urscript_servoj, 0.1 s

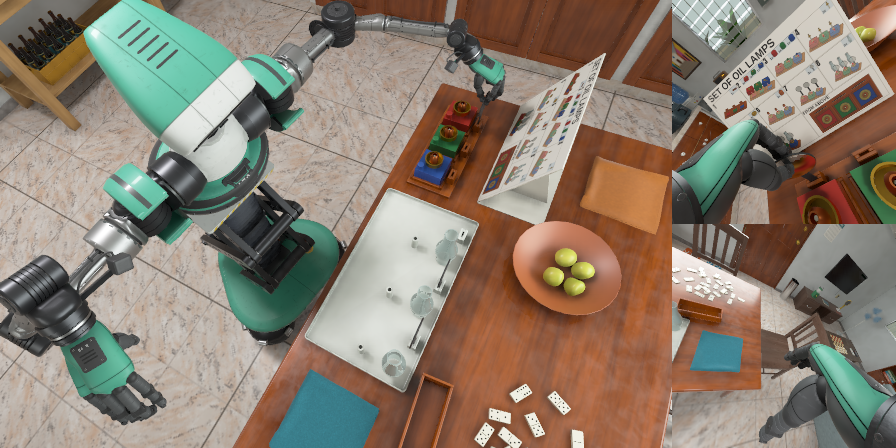R joints 109 83 -43 110 -98 115 -142, 397 -417 435, -1 0 -100, 94 -34 0, 96, tips 15 -12 123, 21 106 124, 4 106 125, -13 107 122, -28 104 102. L joints 105 98 -95 77 99 -46 -14, 476 671 148, 11 2 -99, -97 -20 -11, 0, tips 15 -38 124, 24 -51 126, 6 -52 125, -10 -43 56, -22 -41 51. Torso joints 183. Base. Camera 755 -260 1092, -36 31 -88, 78 62 -10
servoj([1.9075, 1.4402, -0.7551, 1.9226, -1.7140, 2.0004, -2.4725]) # right
rq_move(0) # right
set_thumb([0.015, -0.012, 0.123]) # right
set_index([0.021, 0.106, 0.124]) # right
set_middle([0.004, 0.106, 0.125]) # right
set_ring([-0.013, 0.107, 0.122]) # right
set_little([-0.028, 0.104, 0.102]) # right
servoj([1.8353, 1.7115, -1.6622, 1.3394, 1.7352, -0.8005, -0.2375]) # left
rq_move(255) # left
set_thumb([0.015, -0.038, 0.124]) # left
set_index([0.024, -0.051, 0.126]) # left
set_middle([0.006, -0.052, 0.125]) # left
set_ring([-0.010, -0.043, 0.056]) # left
set_little([-0.022, -0.041, 0.051]) # left
set_torso([0.183])
set_base([0.000, 0.000, 0.0000])

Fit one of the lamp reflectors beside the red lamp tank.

servoj([1.8366, 1.7147, -1.6583, 1.3427, 1.7328, -0.8054, -0.2362]) # left
set_thumb([0.015, -0.037, 0.124]) # left
set_index([0.024, -0.052, 0.126]) # left
set_middle([0.006, -0.053, 0.125]) # left
set_ring([-0.011, -0.043, 0.056]) # left
set_little([-0.021, -0.041, 0.051]) # left
set_base([0.000, 0.000, 0.0001])
